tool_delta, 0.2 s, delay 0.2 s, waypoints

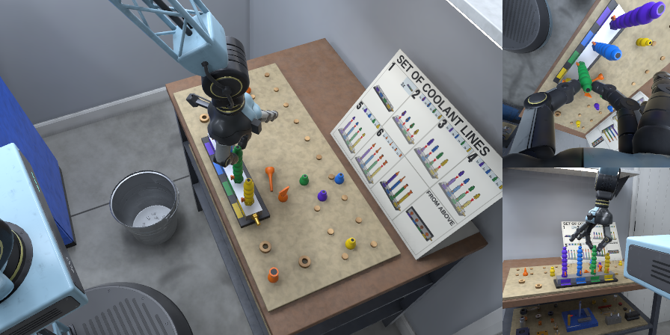R -31 772 569, 5 99 11, 49 -13 86, 17, tips 0 -22 175, 30 117 163, 0 19 178, -30 118 163. Base. Camera 957, 0 83 56, 100 0 0

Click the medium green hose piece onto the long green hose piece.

R500499508500500500485t500504499i500500501m500494498r500502499 B500500500
